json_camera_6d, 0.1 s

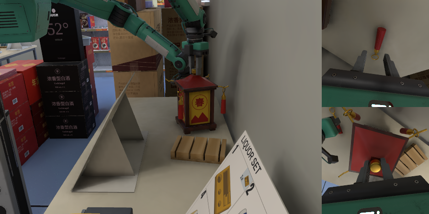R 142 -148 1182, 5 94 34, 61 24 -76, 27. L 153 -41 1438, 25 85 47, -60 -24 76, 42. Base. Camera 528, -4 -94 -35
{"right": {"position": [0.142, -0.148, 1.182], "rotation": [0.793, -0.246, 0.558, 0.607, 0.240, -0.758], "gripper": 0.027}, "left": {"position": [0.153, -0.041, 1.438], "rotation": [-0.760, 0.469, -0.449, -0.600, -0.244, 0.761], "gripper": 0.042}, "base": [0.000, 0.000, 0.000]}

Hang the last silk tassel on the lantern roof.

{"right": {"position": [0.142, -0.149, 1.181], "rotation": [0.794, -0.245, 0.557, 0.606, 0.242, -0.757], "gripper": 0.000}, "left": {"position": [0.152, -0.034, 1.442], "rotation": [-0.760, 0.469, -0.449, -0.601, -0.244, 0.761], "gripper": 0.042}, "base": [0.000, 0.000, 0.000]}
